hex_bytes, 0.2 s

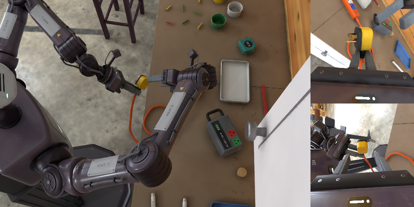R -42 957 523, -76 59 27, 64 75 14, 63. L -123 1021 519, 75 63 -18, 28 -56 -78, 14. Camera 2073, -5 91 41, 100 5 0

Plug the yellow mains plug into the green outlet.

7F88048CB84180F80B6E3800800800800800800FF9
